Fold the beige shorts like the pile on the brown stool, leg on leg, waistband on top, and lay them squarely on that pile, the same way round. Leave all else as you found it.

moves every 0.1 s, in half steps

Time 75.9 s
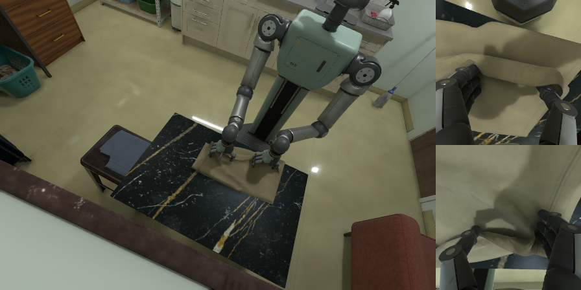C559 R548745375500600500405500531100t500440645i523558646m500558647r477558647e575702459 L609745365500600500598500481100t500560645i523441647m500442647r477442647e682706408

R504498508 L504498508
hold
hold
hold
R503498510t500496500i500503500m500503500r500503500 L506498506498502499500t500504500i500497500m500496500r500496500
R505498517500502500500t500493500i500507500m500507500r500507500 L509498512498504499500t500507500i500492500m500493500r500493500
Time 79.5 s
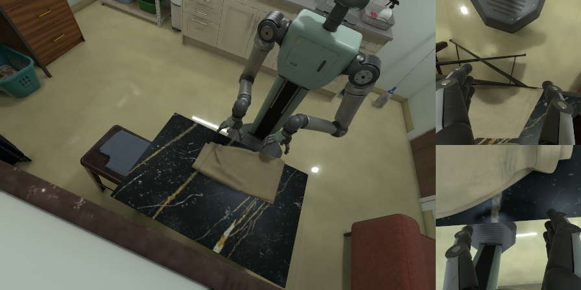C559 R560741410497600494409500541126t500425645i523573647m500573647r477574647e583710497 L628740391497600494594500467125t500572645i523430647m500429647r477429647e712704411

R504482508492500504500 L502482507494500504500
R504482508492500504500 L504484506494500504500
R504482508493500502500 L504484508495500502500
R504484506495500502500 L504486506495500502500
R503490503 L502492505
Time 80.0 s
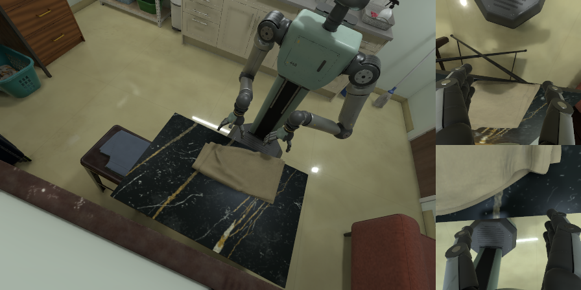C559 R561736412495599487409500541126t500425645i523573647m500573647r477574647e583709501 L628736393494599488594501467125t500572645i523430647m500429647r477429647e716702407

hold
R499498502 L500498500
L500498500
hold
hold
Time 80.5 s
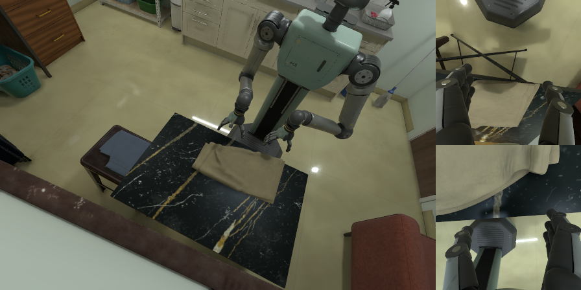C559 R561735412494599487409500541126t500425645i523573647m500573647r477574647e582709501 L628735393494599487594502467125t500572645i523430647m500429647r477429647e716702407

R499498497t500504500i500496500m500497500r500497500 L492496493t500497500i500504500m500503500r500504500
R496496492t500507500i500493500m500493500r500493500 L483494483t500493500i500507500m500506500r500507500
R493496489t500510500i500490500m500491500r500491500 L476492479501500498500t500490500i500510500m500509500r500510500
R494494487t500510500i500490500m500490500r500490500 L474492478501502498500t500490500i500510500m500510500r500510500
R494494487501502498500t500509500i500490500m500490500r500490500 L473492475t500492500i500510500m500511500r500510500
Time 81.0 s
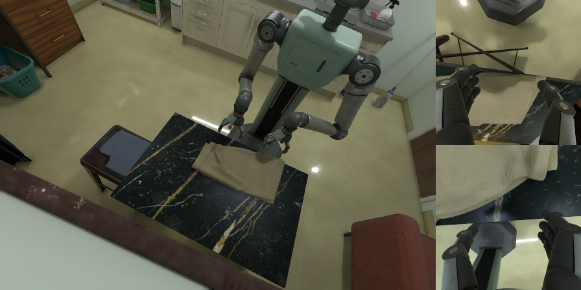C559 R560734409494599487409500541108t500436645i523561647m500562647r477562647e582709498 L623734388495599487594501466104t500562645i523442647m500441647r477441647e709704406

R495494485503502499500t500507500i500490500m500489500r500490500 L472490471500502500500t500493500i500511500m500510500r500511500
R493492485t500506500i500489500m500489500r500490500 L468490470t500494500i500511500m500511500r500511500
R491494484503500499500t500506500i500489500m500489500r500489500 L465490468501502498500t500494500i500511500m500511500r500511500
R492494482t500507500i500490500m500490500r500489500 L465490466t500493500i500505500m500504500r500505500
R492492480t500507500i500495500m500496500r500496500 L464488464502502501500t500492500i500504500m500504500r500504500
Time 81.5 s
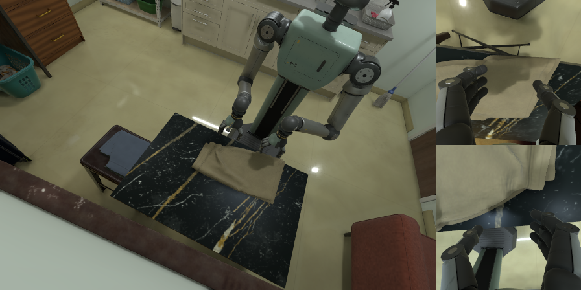C559 R557733404495599489409500542083t500445646i523546647m500546647r477546647e580709491 L613732378495599489594500465082t500553646i523455647m500454647r477455647e697705405

R490492480503500499500t500508500i500496500m500496500r500496500 L462488463503502499500t500491500m500503500
R490492480t500509500 L457486461t500499500i500503500r500503500e437502503
R489494477503500499500t500505500i500495500m500496500r500496500 L454486458500502500500t500489499i500508499m500508499r500509499e435500509
R489492477503500499500t500499499i500499500m500499500r500499500 L455488458502502501500t500499499i500501500m500501499r500501500e436496500
R488494479503500499500t500500499r500499500 L455488458501502498500t500497499i500498500
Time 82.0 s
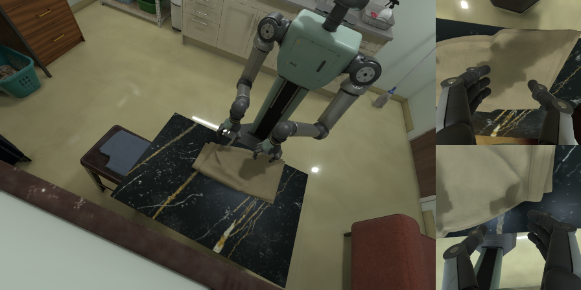C559 R554732398497600492409500542073t500452646i523542647m500543647r477543647e578709483 L603729368496600491593500463067t500545645i523461646m500460646r477461646e681705405

R487494476503500499500m500500499 L452488455501504498500m500497500
R486494474503500499500t500512499i500495499m500494499r500494499 L452488455
R488496474503500499500t500501500i500501500m500500499r500500499 L454490458502502501500
R489498477503500499500t500503500i500499500m500500501r500499500 L455492458503502499500
R489500477503500499500t500498500i500503500m500503500r500503500 L455496458
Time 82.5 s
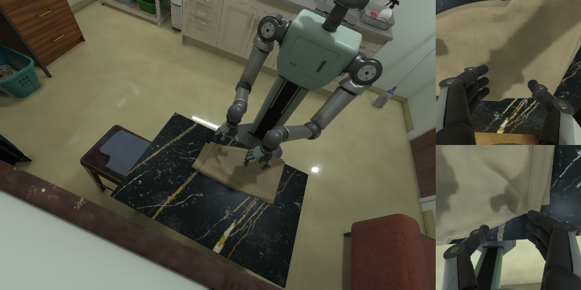C559 R551731391498600495409500542067t500456645i523541647m500541646r477541646e576707473 L589727356498600493592500461070t500545645i523457646m500457646r477458647e664700400

R488502479503500499500m500502500 L457500459500502500500
R490502480m500501500 L459502460502504501500
R492506482502500501500 L460506462502502501500
R491508484503500499500 L464510464503502499500
R492510487503500499500 L468516465
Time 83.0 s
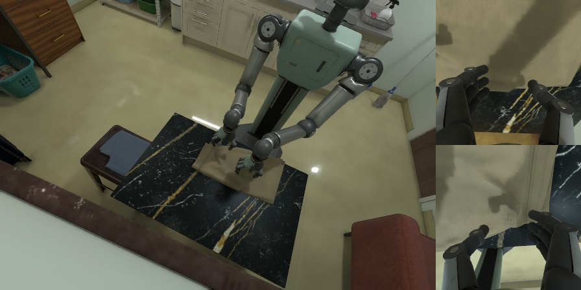C559 R547733385499600498409500542070t500455645i523543646m500543647r477543646e574705467 L577729344499600496591499458070t500545645i523457646m500457646r477458647e650692396

R493512489 L471520468502500501500
R496514492 L475522474502500501500
R498514493500500500500 L479522475
R498514495503500499500 L481522476501500498500
R498514495 L481524481503500499500
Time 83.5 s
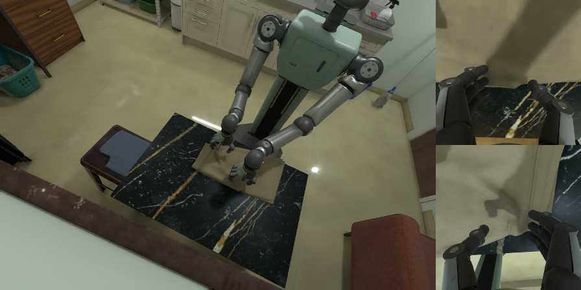C559 R546738383500600499409500542070t500455645i523543646m500543647r477543646e574705465 L570736337500600499591499458070t500545645i523457646m500457646r477458647e641684393

R498512495 L485522484
R499510497 L490518486500500500500
R500504500 L495508492500500500500
hold
R502498501
hold
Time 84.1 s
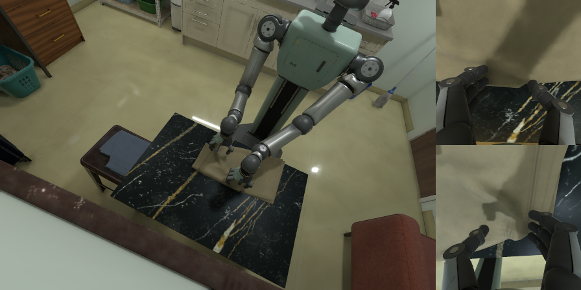C559 R545740382500600499409500542070t500455645i523543646m500543647r477543646e574705464 L567740334500600500591499458070t500545645i523457646m500457646r477458647e637679391

hold
hold
L504498501
R503498499
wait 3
R501500503 L504500501
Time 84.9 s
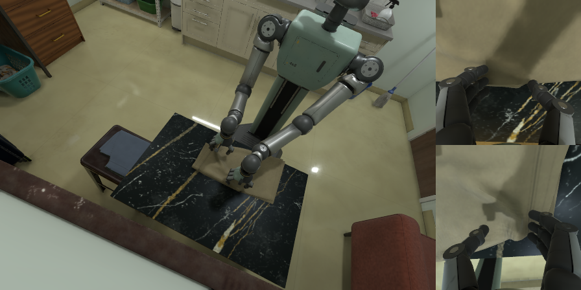C559 R545740382500600499409500542070t500455645i523543646m500543647r477543646e574704464 L568740334500600499591500458070t500545645i523457646m500457646r477458647e637679391

R501504503 L504504501
R502506501 L502506501
R502508501 L502508501
R502508501 L502506501
R501508503 L503506503
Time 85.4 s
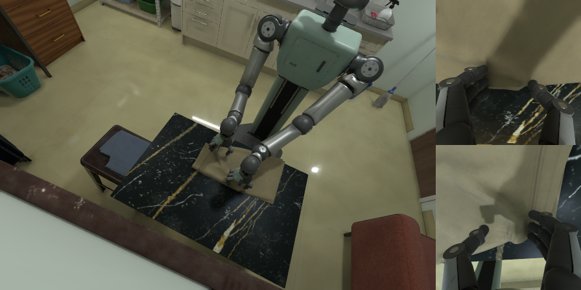C559 R545742382500600499409500542070t500455645i523543646m500543647r477543646e575705465 L568742334500600500591500458070t500545645i523457646m500457646r477458647e637679392

R503508503 L503506503
R502508501 L502508501
R502506501502500501500 L502508501
R502506501 L502506501
R502508501 L503508503
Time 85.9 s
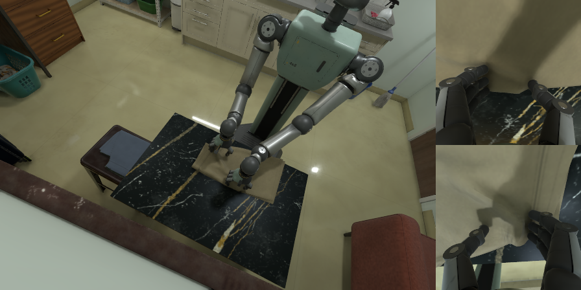C559 R545744382500600500409500542070t500455645i523543646m500543647r477543646e575705465 L568744334500600500591499458070t500545645i523457646m500457646r477458647e637679392

R502508501 L503508503
R501508503 L504508501502500501500r500499500
R501508503 L502508501
R502508501 L502508501
R502498501 L504496501
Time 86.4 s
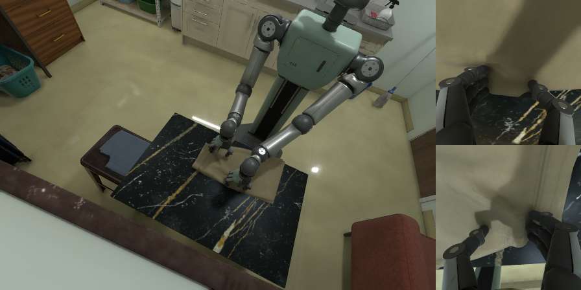C559 R545746382499600500409499542070t500455645i523543646m500543646r477543646e575705465 L568746334500600500591500458070t500545645i523457646m500457646r477457647e637678392

hold
hold
L501498503
Ri500500501
Rr500500501
Ri500499501
Rm500499500
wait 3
Ri500500499 L502502501
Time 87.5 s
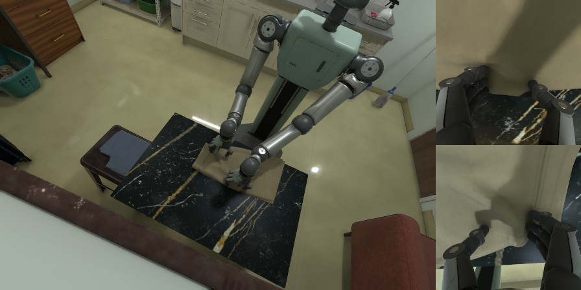C559 R545746382499600500409499542070t500455645i523543647m500543646r477543647e575705465 L568746334500600500591500458070t500545645i523457646m500457646r477457647e637679392

Rr500500499 L502504501
L501504503
L503504503
Rr500501500
hold
hold
Lm500500501
Lt500500501
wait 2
R495498502 L504506501t500499500i500500501
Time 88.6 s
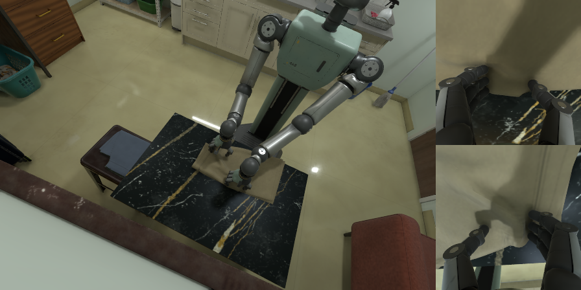C559 R545746382499600500409499542070t500455645i523543646m500543646r477543646e575705465 L568746334499600500591501458070t500545645i523457646m500457647r477457647e637678392

R490498505499500497500i500500501m500499501 Lm500499500
R485498505 L503504503
R483500505
R482500504m500501500r500501501
R481500506m500502500
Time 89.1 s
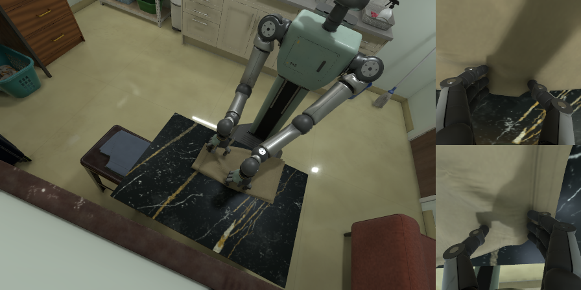C559 R542746383501600500409501542068t500455645i523541647m500541647r477543647e574705465 L568746334499600500591501458069t500544645i523457647m500457647r477457647e637678392

R481500506
R481500506i500503500m500503500
R479500505i500504500m500504500
R478500507 Li500500499
R478502507i500504499m500504499 Lt500501499
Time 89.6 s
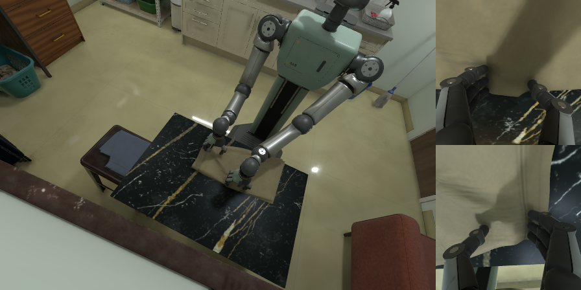C559 R536745384501600500409501542069t500455645i523542647m500542647r477543647e573704464 L568746334499600501591501458069t500544645i523457647m500457647r477457647e637678392

R479502505r500500499 Lm500499499
R481500506
R481498506m500502500
R481496506i500499500m500500501r500501500 Lm500499500
R483492507m500499500 Lt500500501i500499501
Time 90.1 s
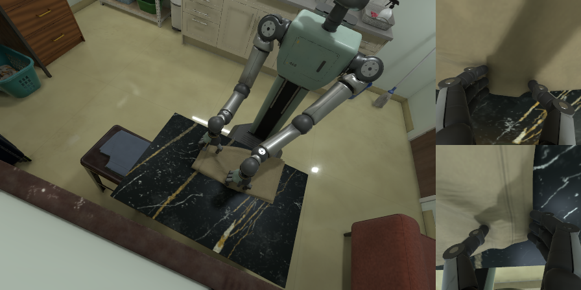C559 R530746386501600500409501542072t500455645i523545646m500545646r477543646e571704464 L568746334499600500591501458070t500545644i523457646m500457646r477457646e637678392

R485488505m500498500 L504504501
R490486503 Lm500499501
R496482501i500499500
R499480502
R499480502
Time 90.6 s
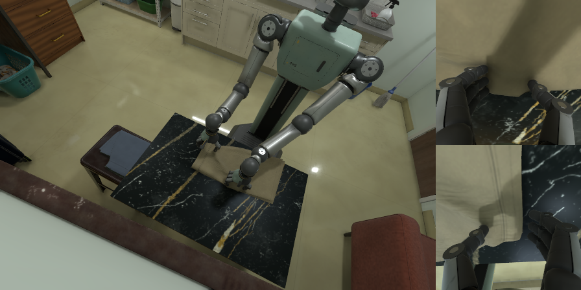C559 R528742386501600500409501542071t500455645i523544646m500543646r477543646e570703463 L568746334500600501591501458070t500545645i523457647m500457647r477457646e637678392

R500482500
R500482500
R501484503
hold
R502496501 Lr500500501
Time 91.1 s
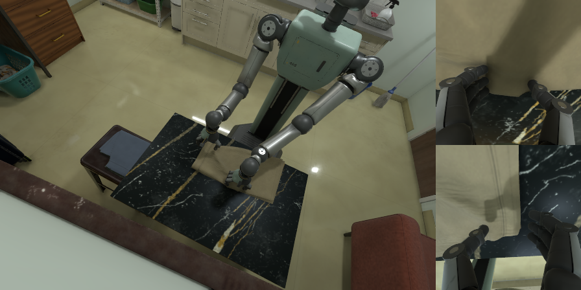C559 R527738387501600500409501542071t500455645i523544646m500543646r477543646e569703463 L568746334500600501591501458070t500545645i523457647m500457647r477457646e637678392

hold
Li500500501
hold
Li500501500
Li500500499
Le510502491
Lr500500499
Le510496484
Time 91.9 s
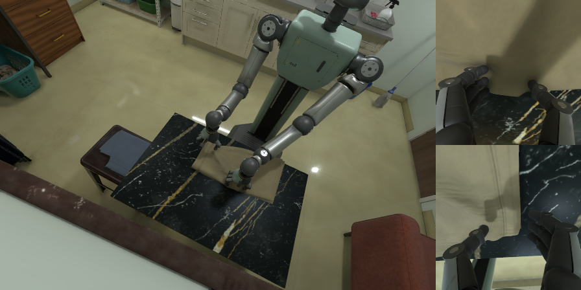C559 R527738387501600500409501542071t500455645i523544646m500543646r477543646e569703463 L567746334500600500591501458070t500545645i523457646m500457647r477458647e638679391

Le507490481
Lt500500499i500500501r500499500e506486479
Li500500501e502484477
L504506501500500500500e501480475
Lt500501500e499474474
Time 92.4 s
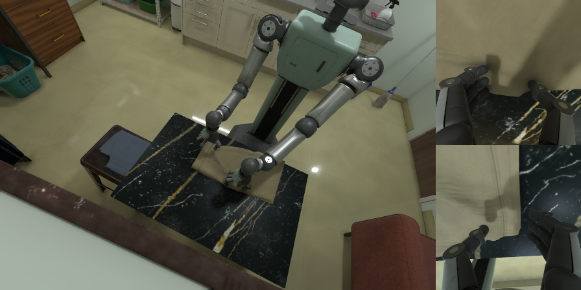C559 R527738387501600500409501542071t500455645i523544646m500543646r477543646e569703463 L567746334499600500591501458070t500545644i523457647m500457647r477457646e640677386

Le496468471
Le492462469
L506504502e492466474
Le495478485
hold
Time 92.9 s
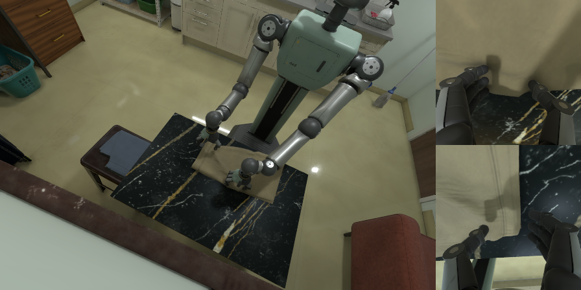C559 R527738387501600500409501542071t500455645i523544646m500543646r477543646e569703463 L567746334499600500591501458071t500545644i523457647m500457647r477457646e639670380

hold
R504498501 Lt500500501r500500501
R513496500
R525494501499500502500
R535492502
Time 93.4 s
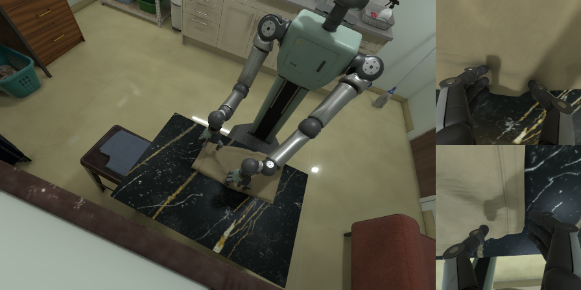C559 R531737387500600499409500542071t500455645i523544646m500543646r477543646e570703464 L567746334499600500591501458070t500545645i523457647m500457647r477457647e639670380

R539492503499500502500
R544492503
R546492502
R551490501497500501500
R555490501
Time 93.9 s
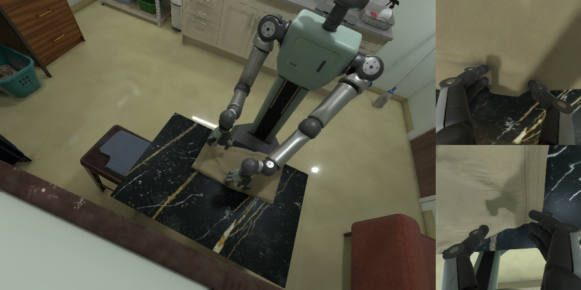C559 R544735387499600498409500542071t500455645i523544646m500543646r477543646e573705468 L567746334499600500591501458070t500545645i523457647m500457647r477457647e639670380

R557490501
R560492498498500499500
R560492498 Lr500500499
R563492497497500501500 Lt500500499
R561494495
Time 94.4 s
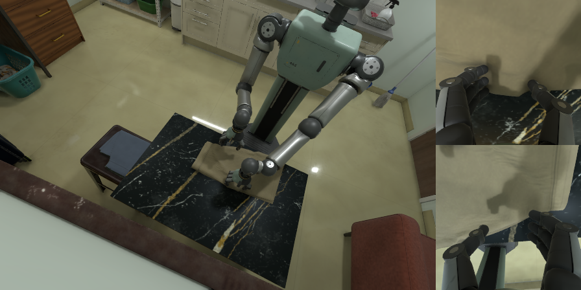C559 R560733387498600496409499542071t500455645i523544646m500543646r477543646e576707471 L567746334499600500591501458070t500544645i523457647m500457647r477457646e639670380

R562498493
R562500493
R560504492 Lt500501500m500501500
R557508491498500499500
R551510489 Lr500500501
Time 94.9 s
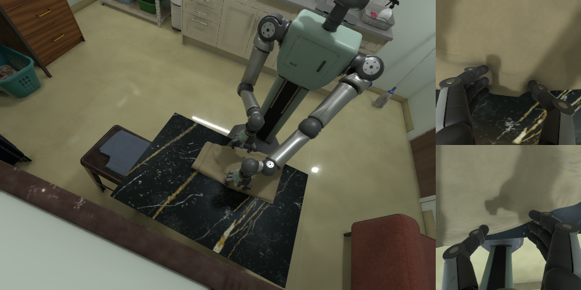C559 R576734384498600496409500542071t500455645i523544646m500543646r477543646e578707471 L567746334499600500591501458070t500545644i523457647m500457647r477457646e639670380

R548514490
R544518490
R538520490 Lt500501501
R531520490
R527518491
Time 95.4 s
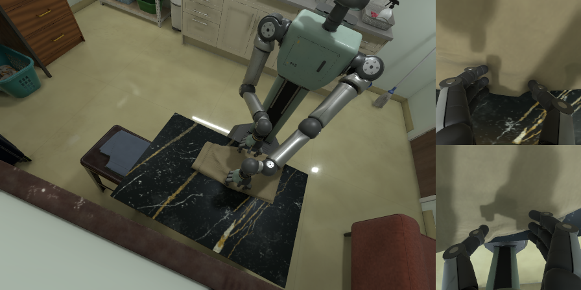C559 R586739381498600496409500542071t500455645i523544646m500543646r477543646e581707469 L567746334499600500591501458070t500545645i523457647m500457647r477457647e639670380

R524518492
R514510497
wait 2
Li500500499
hold
R502500501
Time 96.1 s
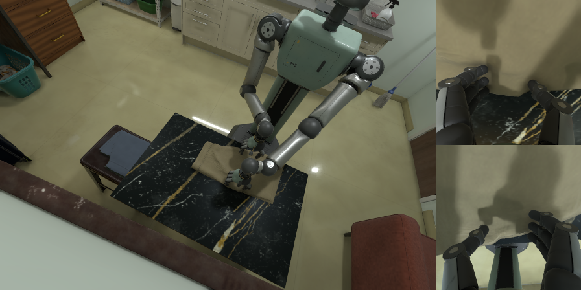C559 R589742380498600496409500542071t500455645i523544646m500543646r477543646e582707469 L567746334499600500591501458070t500545645i523457646m500457647r477457647e639670380

R502504501
R500506500502500501500 Li500501501
R500506500
R500508500
R500508500501498498500 Lt500500499
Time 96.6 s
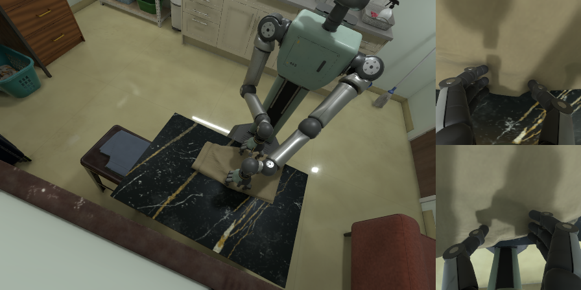C559 R589744380498600497409500542071t500455645i523544646m500543646r477543646e582707469 L567746334499600500591501458070t500545645i523457647m500457647r477457647e639670380

R500506500 Lr500500499
R502506501503500499500
R502508501
R500506500
R500506500
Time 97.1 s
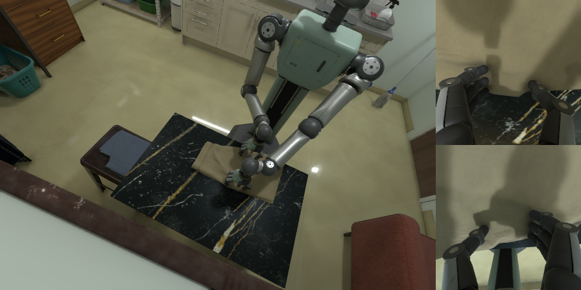C559 R589746380499600498409500541071t500455645i523544646m500543646r477543646e583707468 L567746334499600500591501458070t500545644i523457647m500457647r477457646e639670380

R500506500502500501500 Lr500500501
R500508500 Lt500501501
R502498501500500500500 L502498501500500500500
hold
R499500502t500501500 Lr500501500
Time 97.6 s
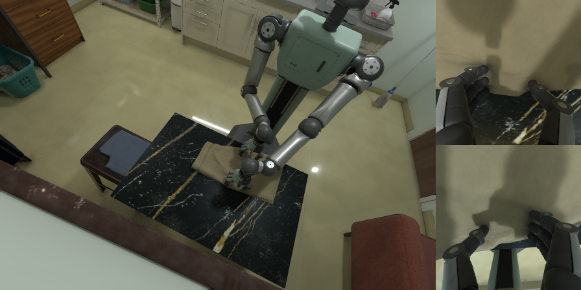C559 R589746380499600499409499542071t500455645i523543646m500543646r477543646e583707468 L567746334499600500591501458070t500545645i523457647m500457647r477457647e639670380

R499500502
hold
Ri500499500
Ri500499501m500500501
R502502501 L503502503
R502504501 L503504503t500500499
R500504500 L502504501t500499500
L502506501r500499500
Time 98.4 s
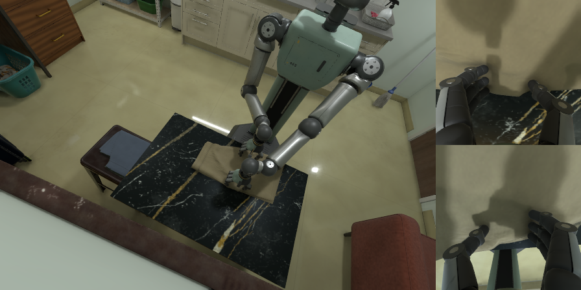C559 R589746380499600499409499542070t500455645i523543647m500543647r477543646e583707468 L567746334499600500591501458070t500545645i523457647m500457647r477457647e639670380

R499506502t500501501
hold
Rm500499500
L503506503
Rt500501500 Li500499500
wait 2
Rt500503500i500497500m500497500r500497500 Lt500497500i500503500m500503500r500503500
Rt500505500i500495500m500495500r500495500 Lt500495500i500505500m500505500r500505500
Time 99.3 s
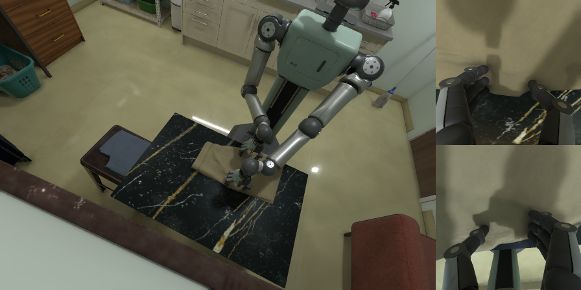C559 R589746380499600498409499542070t500455645i523543647m500543647r477543646e583707468 L567746334499600500591501458070t500545645i523457646m500457647r477457647e638670380

Rr500495500
Ri500495500m500495500r500495500 Lt500495500i500505500m500505500r500505500
Rt500505500i500495500m500495500r500495500 Lt500495500i500505500m500505500r500505500
Ri500495500m500495500r500495500 Lt500495500i500505500m500505500r500505500
Rt500505500i500495500m500495500r500495500 Lt500495500i500505500m500505500r500505500
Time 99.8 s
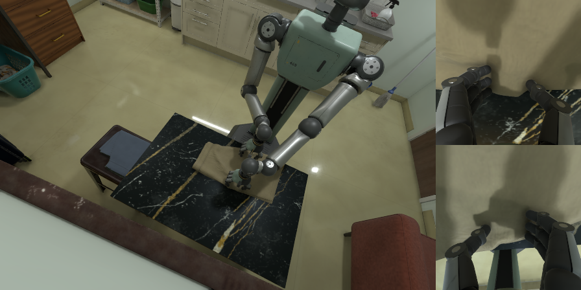C559 R589746380499600498409499542061t500459645i523538647m500538647r477537646e583707468 L567746334499600500591501458060t500541645i523462646m500463646r477463646e638669380

Rt500505500i500495500m500495500r500495500 Lt500495500i500505500m500505500r500505500
Ri500495500m500495500r500495500 L504508501t500495500i500505500m500505500r500505500
R502506501t500505500i500495500m500495500r500495500 Lt500495500i500505500m500505500r500505500
Rt500505500i500495500m500495500r500495500 Lt500495500m500505500r500505500
Rt500505500i500495500m500495500r500495500 L505506504t500495500i500505500m500505500r500505500
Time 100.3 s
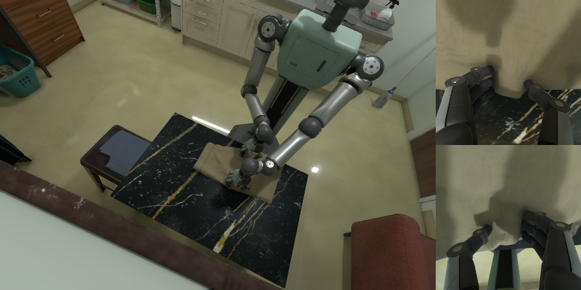C559 R589746380499600498409500542053t500462645i523533647m500532646r477532647e583707468 L567746334499600500591501458052t500537645i523467646m500468646r477468647e638669380

Rt500505500i500495500m500495500r500495500 Lt500495500m500505500r500505500
Rt500506500i500494500m500495500r500495500 Lt500495500i500504500m500505500r500505500
Rm500495500r500495500 Lt500495500i500504500m500505500r500505500
Rt500506499i500494500m500495500r500495500 Lt500495500i500504500m500505500r500505500
Rt500506499i500494500m500495500r500495500 Lt500494500i500504500m500505500r500505500
